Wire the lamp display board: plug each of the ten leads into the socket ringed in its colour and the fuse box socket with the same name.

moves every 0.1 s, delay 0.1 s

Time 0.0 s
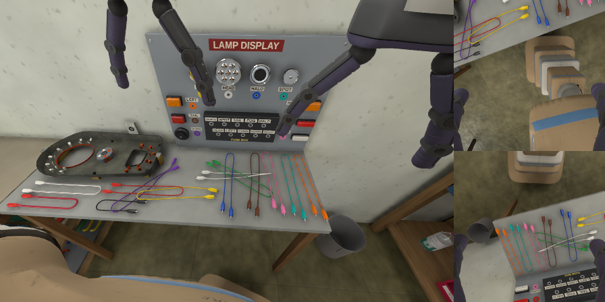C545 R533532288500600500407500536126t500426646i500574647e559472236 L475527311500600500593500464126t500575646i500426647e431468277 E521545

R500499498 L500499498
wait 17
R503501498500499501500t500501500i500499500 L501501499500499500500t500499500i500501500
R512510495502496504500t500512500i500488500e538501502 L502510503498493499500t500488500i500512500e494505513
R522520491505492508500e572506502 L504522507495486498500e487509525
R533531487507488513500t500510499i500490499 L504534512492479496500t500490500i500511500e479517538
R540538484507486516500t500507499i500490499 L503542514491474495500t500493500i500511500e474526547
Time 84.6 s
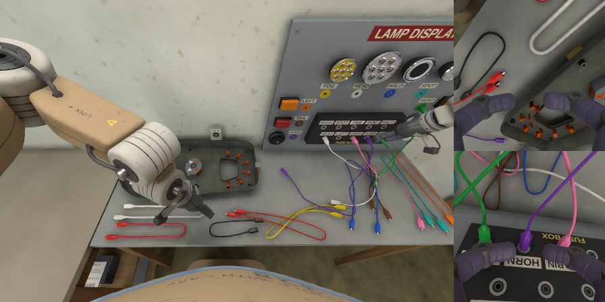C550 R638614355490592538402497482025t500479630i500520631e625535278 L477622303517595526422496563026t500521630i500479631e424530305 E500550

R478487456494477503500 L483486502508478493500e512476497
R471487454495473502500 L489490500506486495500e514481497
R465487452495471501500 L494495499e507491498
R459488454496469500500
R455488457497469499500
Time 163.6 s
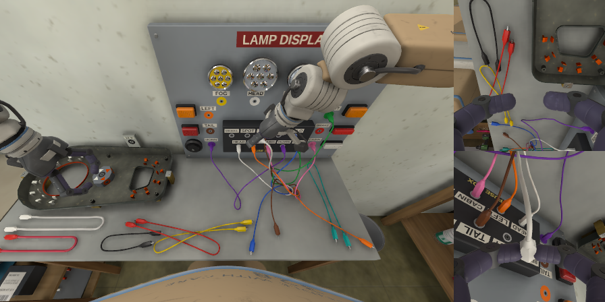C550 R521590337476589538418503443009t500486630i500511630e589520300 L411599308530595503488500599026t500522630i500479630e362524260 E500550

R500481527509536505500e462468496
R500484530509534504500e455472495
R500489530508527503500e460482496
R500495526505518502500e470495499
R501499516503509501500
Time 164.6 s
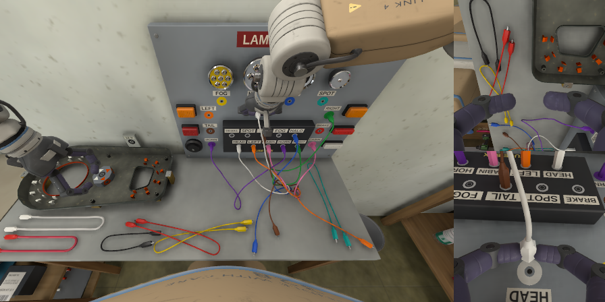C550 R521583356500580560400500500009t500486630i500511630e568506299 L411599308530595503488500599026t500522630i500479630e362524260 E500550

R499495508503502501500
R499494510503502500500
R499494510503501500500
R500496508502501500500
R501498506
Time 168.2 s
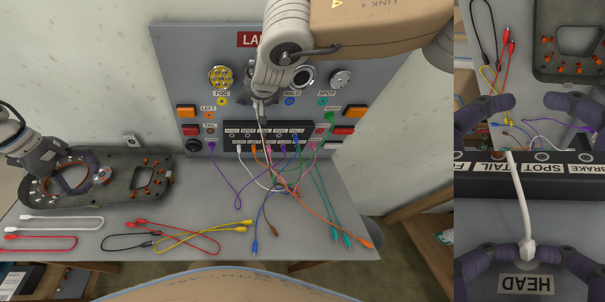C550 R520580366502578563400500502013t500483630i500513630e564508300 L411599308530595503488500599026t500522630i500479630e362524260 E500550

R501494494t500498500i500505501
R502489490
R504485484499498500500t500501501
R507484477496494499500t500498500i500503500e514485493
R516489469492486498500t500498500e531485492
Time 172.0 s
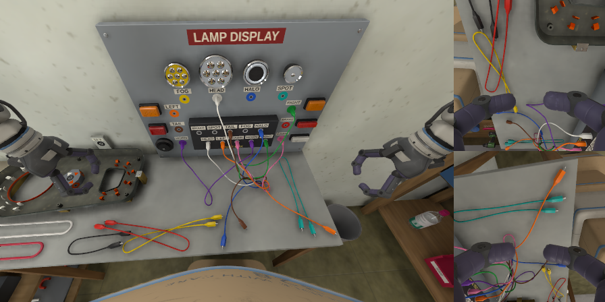C550 R584599308470595504487500401026t500478630i500521630e632522262 L411599308530595503488500599026t500522630i500479630e359524260 E500550

B487437475
B487437475
B487439476
B488444478
B489449480
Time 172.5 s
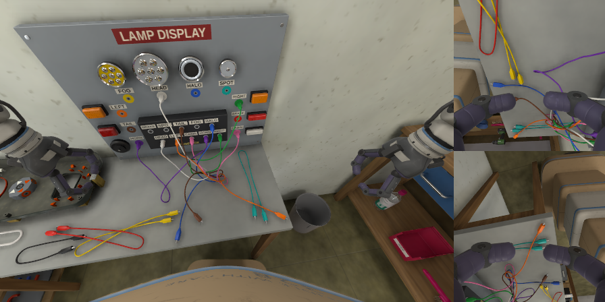C550 R584599308470595504487500401026t500478630i500521630e630522262 L410599308529596503488500599026t500522630i500479630e358524260 E500550

B491455482
B493464486
B495474490
B497484493
hold
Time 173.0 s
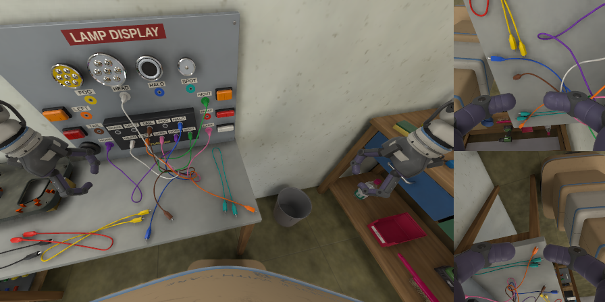C550 R583599308470595504487500401026t500478630i500521630e632522262 L410599308529596503488500599026t500522630i500479630e359524261 E500550

hold
hold
hold
hold
L511503493501506501500
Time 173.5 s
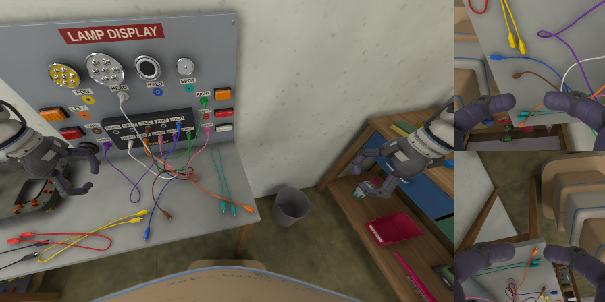C550 R584599308470595504487500401026t500478630i500521630e635522261 L411599308530595503488500599026t500522630i500479630e362524261 E500550

L521510488501514501500
L531518484501521501500
L537524484502524501500
L540529486502526501500
L541533489501526500500
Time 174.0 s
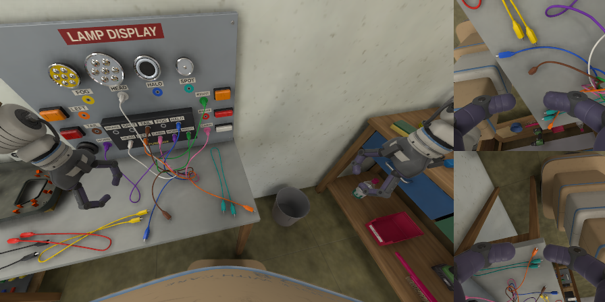C550 R584599308470595504487500401026t500478630i500521630e634522261 L424608302528596497518498598026t500522630i500479630e365524268 E500550

L539537493499524499500e533511544
L535541498499521498500
L530546502499519498500
L524548504499515499500
L516544504499510499500
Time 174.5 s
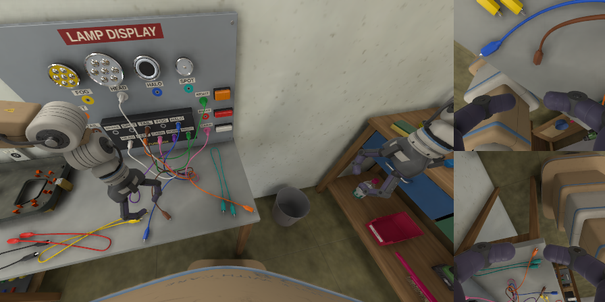C550 R584599308470595504487500401026t500478630i500521630e634522261 L442629301525595484555500584026t500522630i500479630e381532289 E500550

L508534503499505499500
L502519501
L499506500501500500500
hold
hold
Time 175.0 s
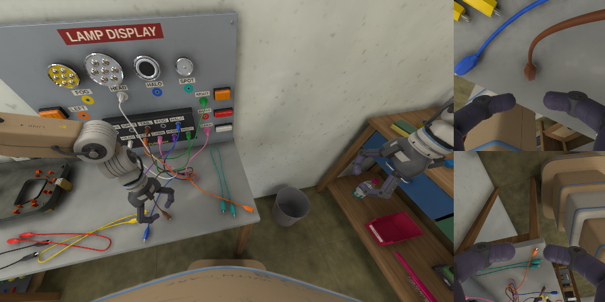C550 R584599308470595504487500401026t500478630i500521630e634522260 L445641302525595481560500580026t500522630i500479630e389541295 E500550

hold
hold
hold
L498499499
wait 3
L500509499
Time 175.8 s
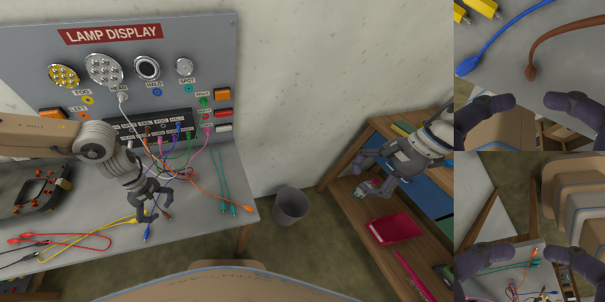C550 R584599308470595504487500401026t500478630i500521630e634522260 L445641302525595481560500580026t500522630i500479630e389541294 E500550

L500519499
L499522499
L499518499
L499514499
L499512499e505505502
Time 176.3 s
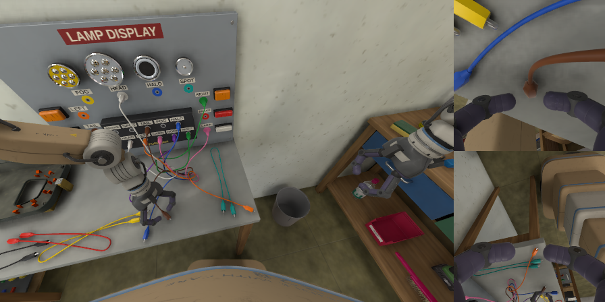C550 R584599308470595504487500401026t500478630i500521630e634522260 L445649302524595481560500580026t500522630i500479630e391547295 E500550

hold
hold
L500499499
Lt500493500i500505500
hold
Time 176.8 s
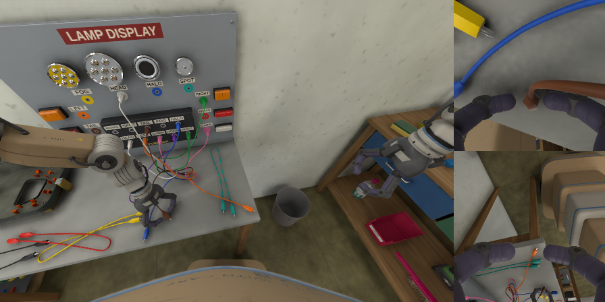C550 R584599308470595504487500401026t500478630i500521630e634522260 L445653302525595481560500580026t500522630i500479630e392548296 E500550

Li500505500
Lt500497500i500505500
Li500505500
Lt500501500i500505500
Lt500496496i500510494
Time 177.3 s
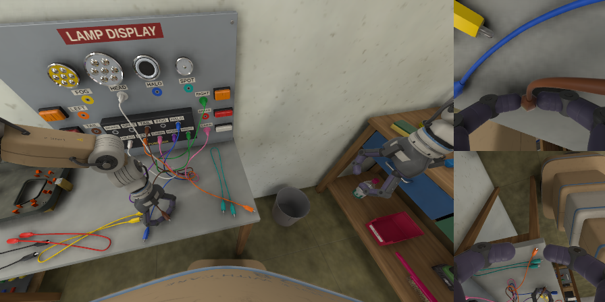C550 R584599308470595504487500401026t500478630i500521630e634522260 L445653302524595481560500580012t500514630i500486631e392548296 E500550

Lt500488491i500519487
Lt500482487i500524480
Lt500483489i500524482
Lt500482489i500526482
Li500526481
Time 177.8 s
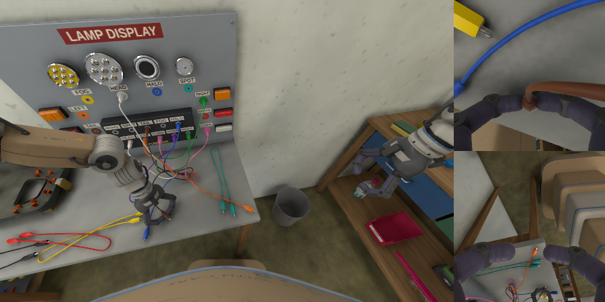C550 R584599308470595504487500401026t500478630i500521630e634522260 L445653302524595481560500580009t500514629i500488629e392548296 E500550

hold
Li500527480
hold
hold
L499487493499498500500
L497474488498496500500
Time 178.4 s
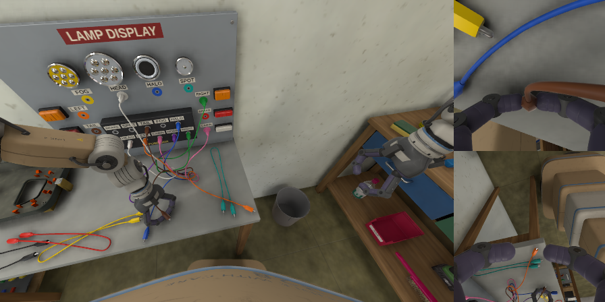C550 R584599308470595504487500401026t500478630i500521630e634522260 L445652302524595481560500580008t500513629i500488630e392548296 E500550

L491461488496490500500
L484455490493483500500
L478453496490476500500
L474458502488473499500
L470462509487470498500
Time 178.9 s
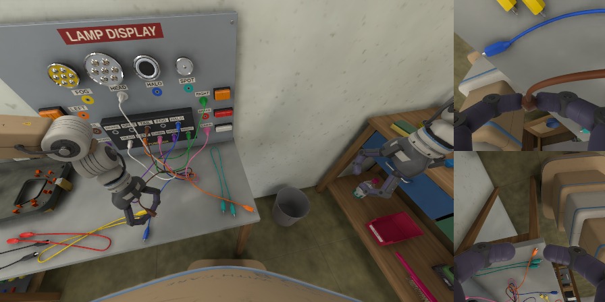C550 R584599308470595504487500401026t500478630i500521630e634522260 L439632298530593479536509593008t500513629i500488630e381538289 E500550

L469466512487469497500
L469471514487469496500
L470476515488469495500
L469478518489468494500e487496479
L469481519490468493500t500481487i500528479
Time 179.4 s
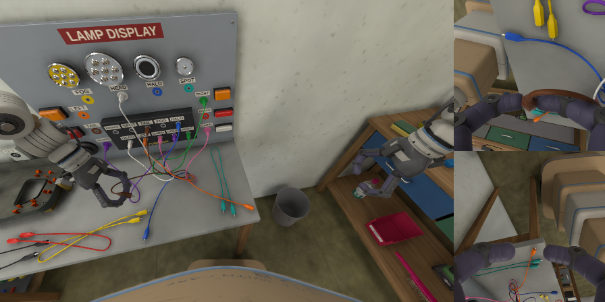C550 R584599308470595504487500401026t500478630i500521630e634522260 L424617305548586481484530594008t500513629i500488630e368533274 E500550

L469484521491467492500
L469487522491467492500
L469489524492466491500
L470491525494466490500
L469493526495466489500
